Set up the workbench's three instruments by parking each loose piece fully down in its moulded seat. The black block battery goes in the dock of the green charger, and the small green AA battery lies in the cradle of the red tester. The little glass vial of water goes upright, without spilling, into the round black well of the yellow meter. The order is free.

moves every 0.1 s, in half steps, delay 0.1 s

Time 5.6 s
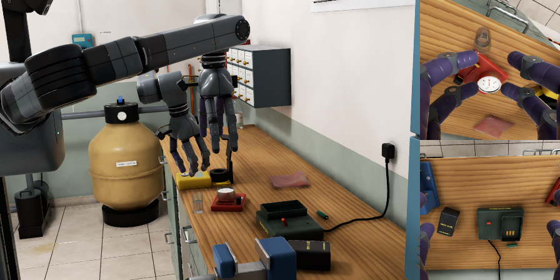C513 R502574553500600500481500598151t522413676i522587676m478587676r478413676e433524475 L482613614517598510451499587039t522531675i522473675m478473675r478528675e433530707

L485552487500548496500
L491540491500536496500i500498500
L492524495500522498500m500499500
hold
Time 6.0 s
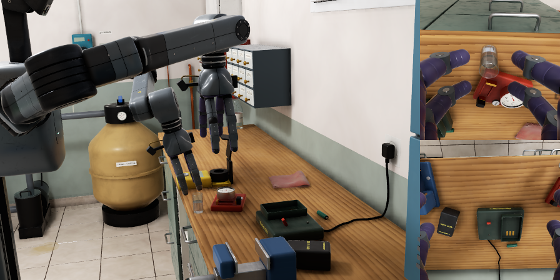C513 R503574553500600500481500598151t522413676i522587676m478587676r478413676e433524475 L479623611522597504483499599050t522535676i522466676m478466676r478534676e432535709

L500500500498502500500
hold
hold
L500504500
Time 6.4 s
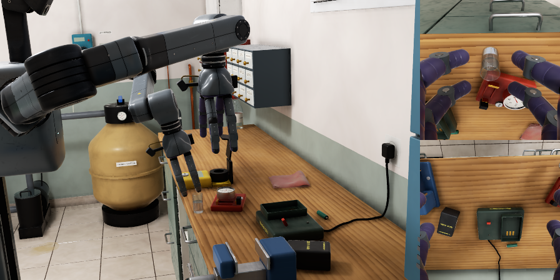C513 R502574553500600500481500598151t522413676i522587676m478587676r478413676e433524475 L479624611522597503485500599050t522535676i522465676m478466676r478534676e432536710

L500510500t500498500i500501500m500501500r500499500
L502518502t500497499i500503499m500503499r500497499
L502526502t500493498i500509498m500510498r500491498e505506492
L500530500t500497499i500503499m500503499r500497499
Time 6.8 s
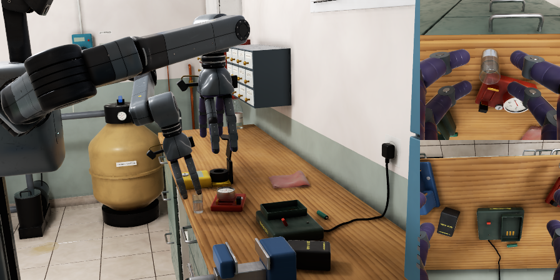C513 R502574553500600500481500598151t522413676i522587676m478587676r478413676e433524475 L479627611522597503485500599046t522532676i522467675m478467676r478533676e432537710

L500526500t500495499i500507499m500507499r500493499
L498520500t500502501i500497501m500497501r500503501
L500516500
L500510500
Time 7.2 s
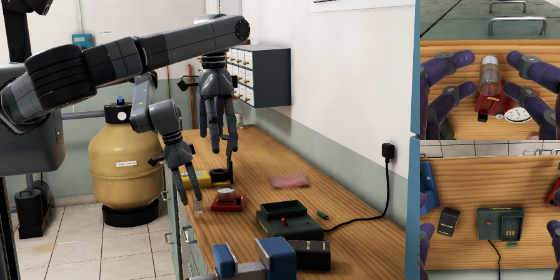C513 R503574553500600500481500598151t522413676i522587676m478587676r478413676e433524475 L479632611522597503485500599037t522528675i522472675m478473675r478527675e433539709

hold
hold
L498500500t500495500i500504500m500504500r500496500
L498502500t500488500i500511500m500511500r500489500
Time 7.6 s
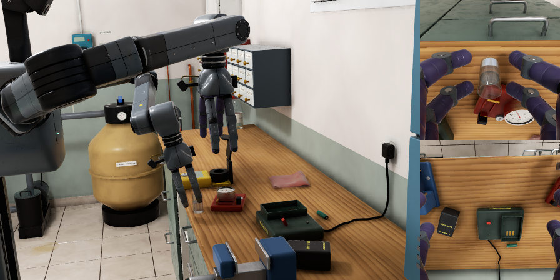C513 R503574553500600500481500598151t522413676i522587676m478587676r478413676e433524475 L479633611522597503485500599043t522531676i522469676m478469676r478531676e433540709

Lt500488500i500511500m500511500r500489500
Lt500495500i500511500m500510500r500489500
Lt500496500i500504500m500499500r500501500
Lt500499500i500501500m500502499r500498499
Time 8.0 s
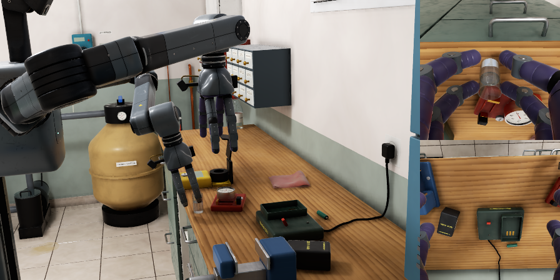C513 R502574553500600500481500598151t522413676i522587676m478587676r478413676e433524475 L479633611522597503485500599020t522520676i522481676m478477677r478523677e433540709

Lt500497499i500503499m500507498r500493498
Lt500494498i500508497m500513496r500487496
Lt500491496i500513495m500518494r500482494
hold
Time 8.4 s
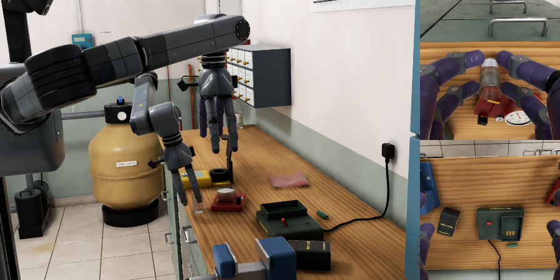C513 R503574553500600500481500598151t522413676i522587676m478587676r478413676e433524475 L479633611522597503485500599009t522514674i522486674m478477676r478523676e433540709

hold
L500500500t500499500i500502499
hold
hold
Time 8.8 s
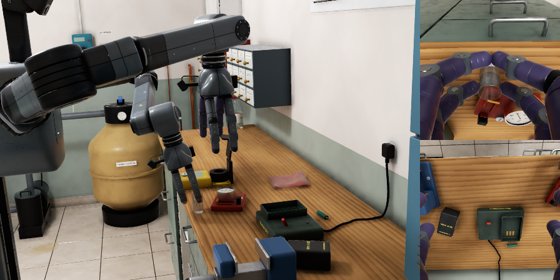C513 R502574553500600500481500598151t522413676i522587676m478587676r478413676e433524475 L479633611522597503485500599000t522510672i522493671m478478676r478523676e433540709

L500488500
L500474502
L501460510
L502452522r500484494
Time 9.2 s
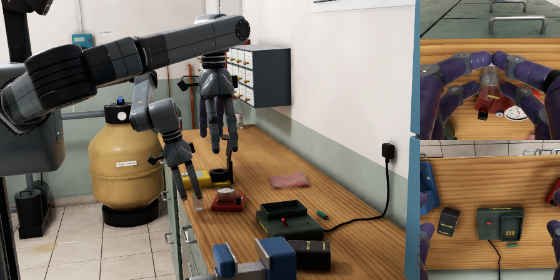C513 R503574553500600500481500598151t522413676i522587676m478587676r478413676e433524475 L479630611522597503485500599000t522510673i522493671m478478676r478523676e433539709

L504450545e469472533
L504456565m500516494
L506466579i500501500
L506476583
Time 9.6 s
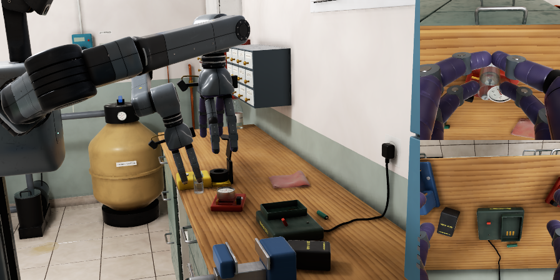C513 R503574553500600500481500598151t522413676i522587676m478587676r478413676e433524475 L480620622523597503485501599000t522510673i522493671m478478676r478523676e426534717

L508484583502498502500
L510490583i500501499e446498543
L514494586502500500500e444500541
L514496586e444504537
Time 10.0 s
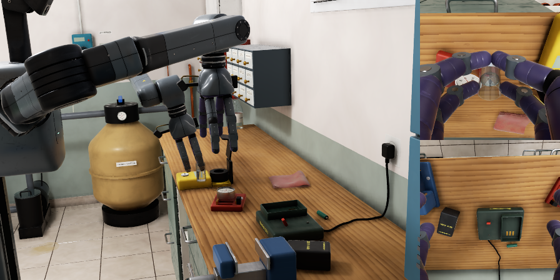C513 R503574553500600500481500598151t522413676i522587676m478587676r478413676e433524475 L482616641522598503485500599000t522510673i522492671m478478676r478523676e413534729

L514500586
L516502584m500517494
L520504584r500483494
L522508583i500502499
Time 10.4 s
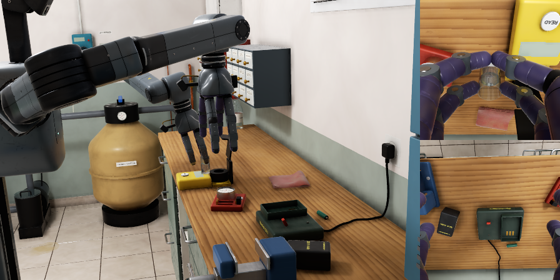C513 R502574553500600500481500598151t522413676i522587676m478587676r478413676e433524475 L486616660522597503485500599000t522510673i522492671m478478676r478523676e400536737

L527510575
L528510567e481504508
L527508555e487496505
L526508543
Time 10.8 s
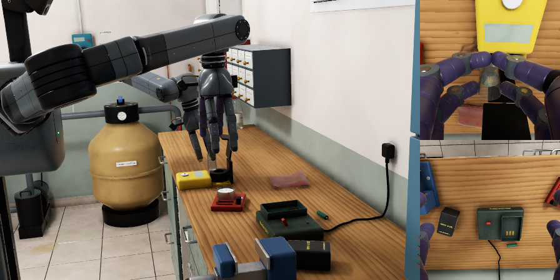C513 R502574553500600500481500598151t522413676i522587676m478587676r478413676e433524475 L491618674522598503485500599000t522510673i522492671m478478676r478523676e393538740

L523508530
L518506518
L509504509
L502500502
